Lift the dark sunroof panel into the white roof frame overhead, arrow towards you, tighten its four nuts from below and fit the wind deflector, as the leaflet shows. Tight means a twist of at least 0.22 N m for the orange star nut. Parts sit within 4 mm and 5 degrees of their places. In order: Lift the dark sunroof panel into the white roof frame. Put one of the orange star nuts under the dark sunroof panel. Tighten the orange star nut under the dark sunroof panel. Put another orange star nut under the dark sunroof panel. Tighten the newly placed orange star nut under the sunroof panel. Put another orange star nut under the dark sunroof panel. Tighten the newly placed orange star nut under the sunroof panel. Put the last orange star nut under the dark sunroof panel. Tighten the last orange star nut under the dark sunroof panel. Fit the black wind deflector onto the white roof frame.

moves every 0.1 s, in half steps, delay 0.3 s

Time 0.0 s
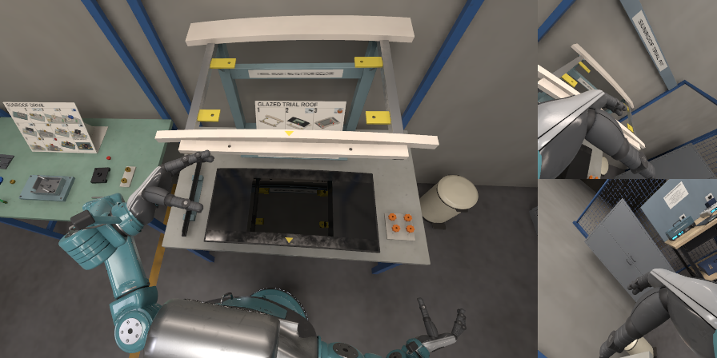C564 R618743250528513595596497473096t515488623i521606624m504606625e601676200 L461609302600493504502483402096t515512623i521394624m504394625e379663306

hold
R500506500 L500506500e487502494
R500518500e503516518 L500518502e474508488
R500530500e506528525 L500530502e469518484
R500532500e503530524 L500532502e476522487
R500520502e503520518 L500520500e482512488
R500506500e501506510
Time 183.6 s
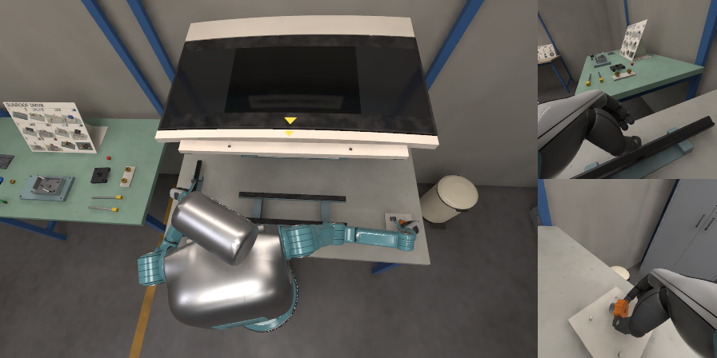C564 R635819340492594533597500524016t515525624i516568625m506544563e545783321 L371800382503585552600501493023t515472624i522434625m504435626e363788296

R497500506464498491500
R497498506466500490500
R499498505466500490500
R497500506464500491500
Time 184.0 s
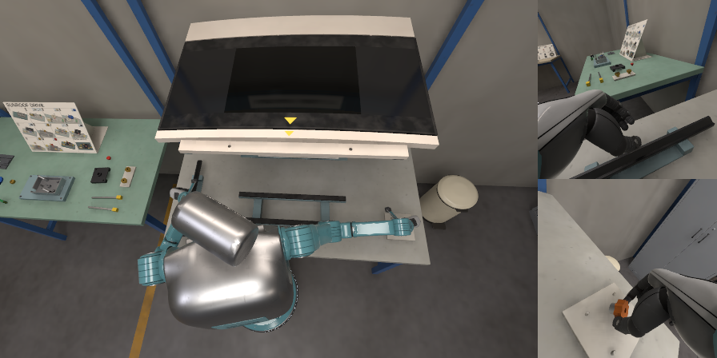C564 R635819340499600507597500524016t515525624i516568625m506544563e542783323 L371800382503585552600501493023t515472624i522434625m504435626e363788296

R497502506464500491500e490498515
R498500508464500491500
R498500508464500491500
R499500505463500489500
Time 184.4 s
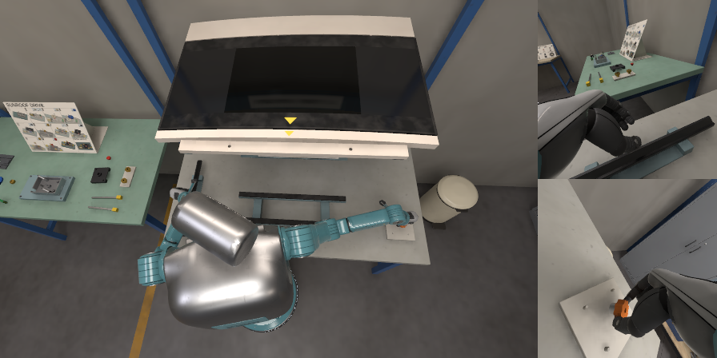C564 R635819340505598482597499525016t515525624i516568625m506544563e540783325 L371800382503585552600501493023t515472624i522434625m504435626e363788296

R499502505463498489500
R499504505467498491500
R499508505473500493500
R498514504480500493500
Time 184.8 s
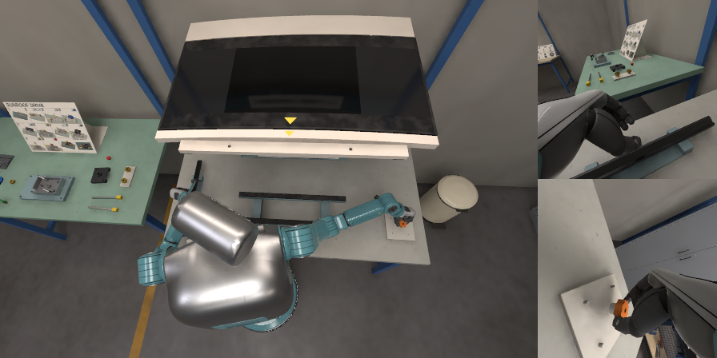C564 R634819340512589457597499525016t515525624i516568625m506544563e539783327 L371800382503585552600501493023t515472624i522434625m504435626e363788296

R499518503488500495500
R500518500
R500514500
R500512500
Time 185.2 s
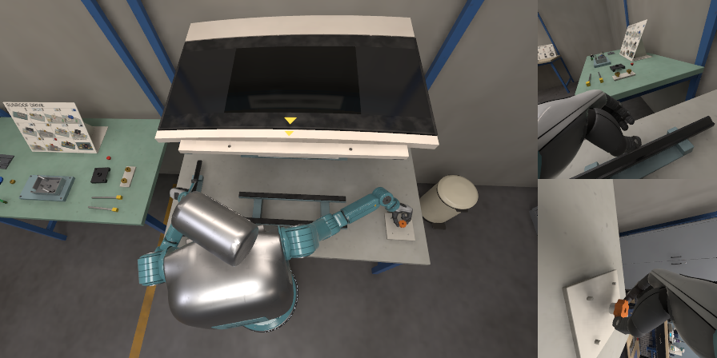C564 R634820341517579441597499526016t515525624i516568625m506544563e540783327 L371800382503585552600501493023t515472624i522434625m504435626e363788296

R500508500
hold
hold
Rt502508499m500501499
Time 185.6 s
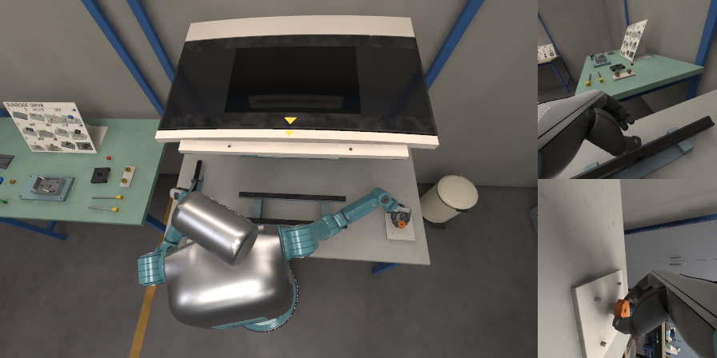C564 R634823341517579441597499525016t515525624i516568625m506544563e540783327 L370800382503585552600501493023t515472624i522434625m504435626e363788296

hold
R499504498
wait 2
Rt501506499i500494499
Rt500502500i500498500
Rt500499500i500501500
Rt500499500
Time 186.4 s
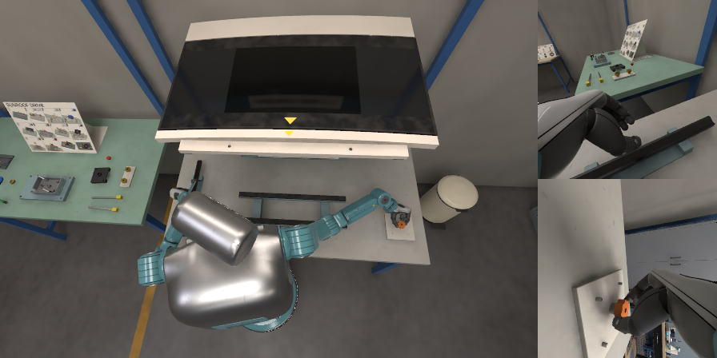C564 R634823341517579441597499525017t516525624i515568625m506545562e540783327 L370800382503585552600501493023t515472624i522434625m504435626e363788296

Rt500498500i500502500
Rt500497500i500502500
Rt500494500i500506500m500499502
Ri500505500m500499505
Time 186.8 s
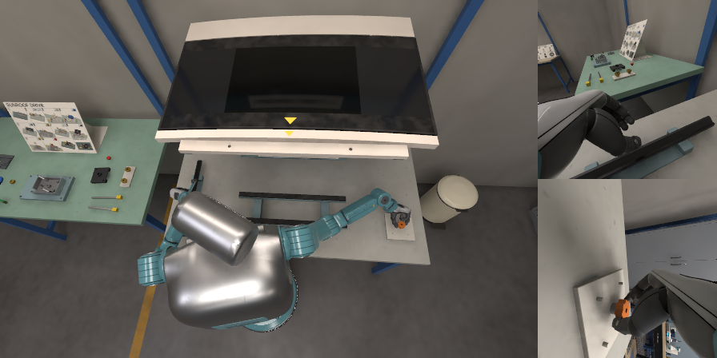C564 R634824341517579441597499525020t515523624i515570625m506545562e540783327 L371800382503585552600501493023t515472624i522434625m504435626e363788296

Rm500499506
Rt500498500m500500506
Rm500500506
R499494503m500499505
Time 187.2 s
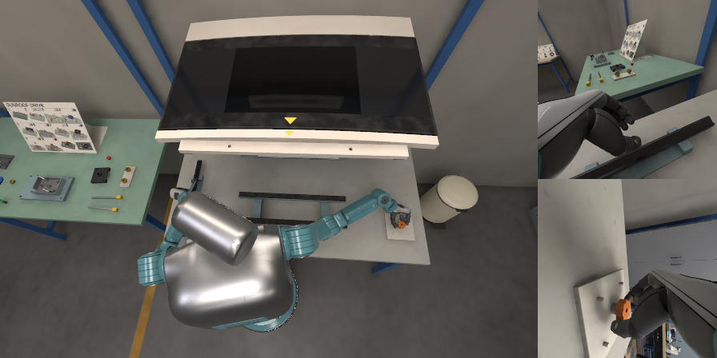C564 R634824341517579441597499525027t515518624i515576625m506544567e540783327 L370800382503585552600501493023t515472624i522434625m504435626e363788296

R499488503i500501500
R499478505503500501500m500500502
R499472505505502501500
R500476500514504504500
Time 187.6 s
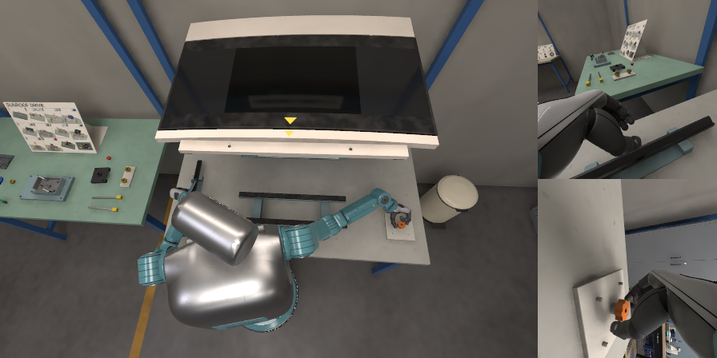C564 R634823341517579441597499525028t515517624i515576625m506543573e540783327 L370800382503585552600501493023t515472624i522434625m504435626e363788296

R502482496524506505500
R501488495529508506500
R500492493532508507500
R502494492535508507500
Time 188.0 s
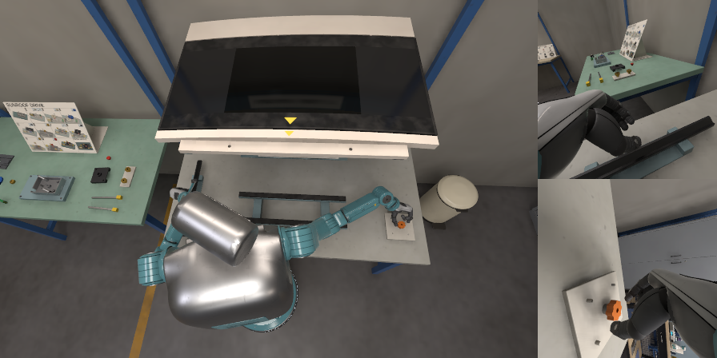C564 R634818342514585449597498523028t515517624i515577625m506544574e539782328 L370800382503585552600501493023t515472624i522434625m504435626e363788296

R502494492535508507500
R502492492535508507500
R502494492534508506500
R502494492532508507500
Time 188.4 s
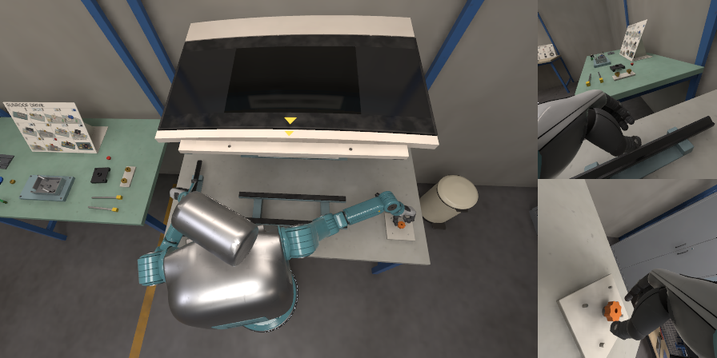C564 R634817341507595470599498517028t515517624i515577625m506544574e539782329 L370800382503585552600501493023t515472624i522434625m504435626e363788296

R502494492529508506500
R501496495524506505500
R501498497515502503500
hold
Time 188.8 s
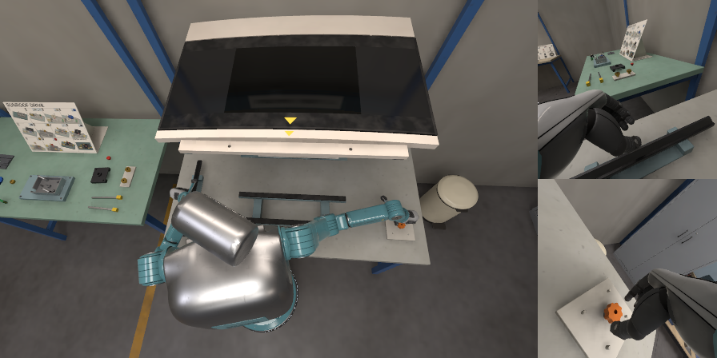C564 R634816340501600493599500511028t515517624i515577625m506544574e540782329 L370800382503585552600501493023t515472624i522434625m504435626e363788296

R501500497
hold
hold
hold
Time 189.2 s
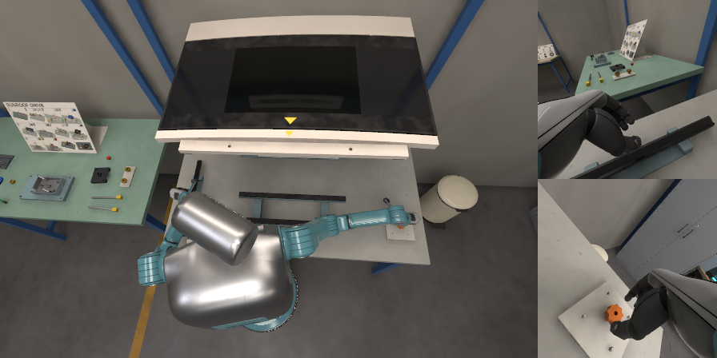C564 R634815340500600500599500510028t515517624i515577625m506544574e540782329 L370800382503585552600501493023t515472624i522434625m504435626e363788296

R500506500
R500512500501502502500
R500520500
R501524502500500500500
R500526500
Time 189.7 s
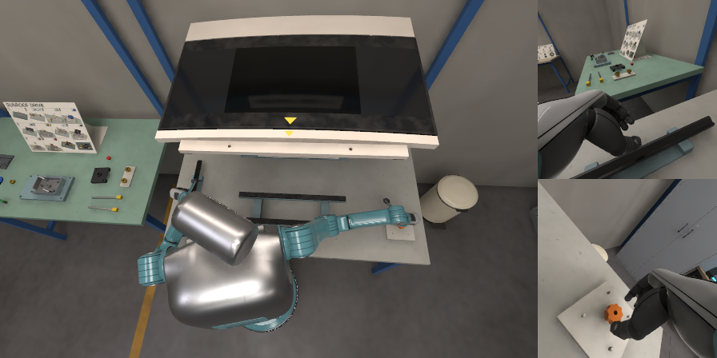C564 R634817340500600500600500509028t515517624i515577625m506544574e540782328 L370800382503585552600501493023t515472624i522434625m504435626e363788296

R500524500
R500518500
R500512500
hold
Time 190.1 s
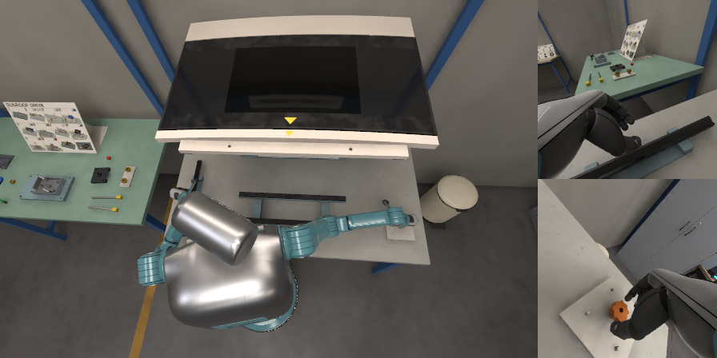C564 R634822340500600500600500509028t515517624i515577625m506544574e540782328 L370800382503585552600501493023t515472624i522434625m504435626e363788296

hold
Rt500503500i500498500
Rt500505500i500495500
Rt500505500
Rt500504500i500496500
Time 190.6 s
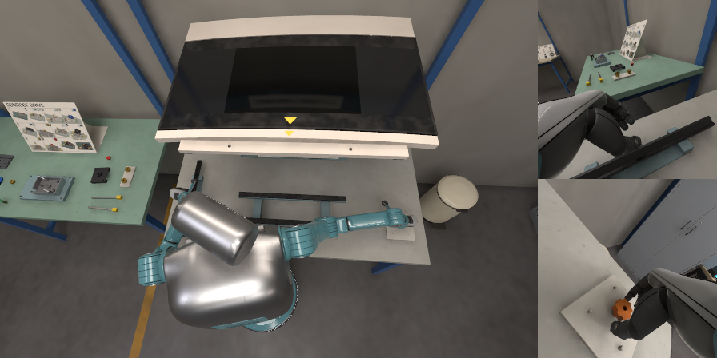C564 R634823340500600500600500509028t515517624i515577625m506544574e540783327 L370800382503585552600501493023t515472624i522434625m504435626e363788296

Rt500504500i500496500
Rt500504500i500496500
Rt500504500i500496500
Rt500501500i500499500
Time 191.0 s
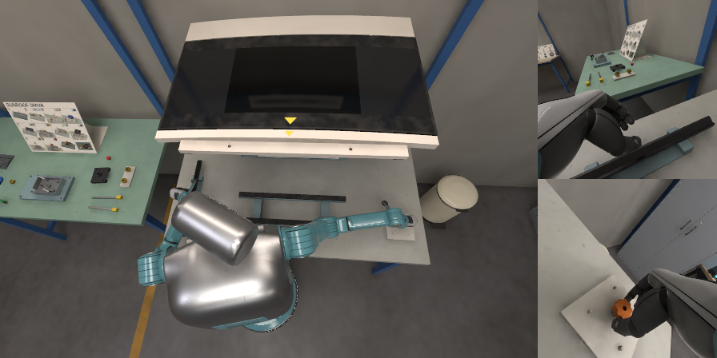C564 R634823340500600500600500509019t515523624i515571625m506544574e540783327 L370800382503585552600501493023t515472624i522434625m504435626e363788296

Rt500504499i500495499m500500499
Rt500508498i501491498m500500497
hold
Rt500509498i501491498m500500497
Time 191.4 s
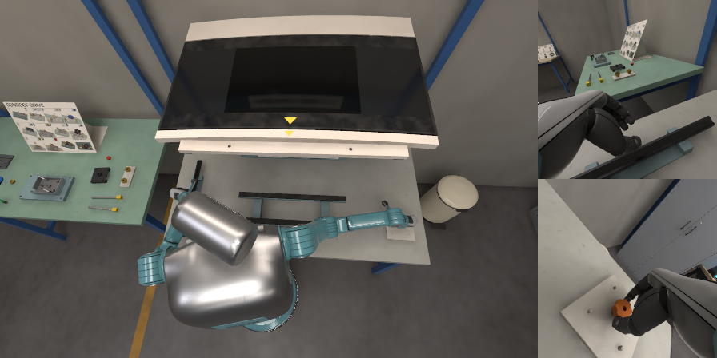C564 R634823340500600500600500509017t515524625i515570625m506544574e540783327 L370800382503585552600501493023t515472624i522434625m504435626e363788296

Rm500500497
Rt501509498i501491498m500500497
Rm500500497
hold
Rm500500497
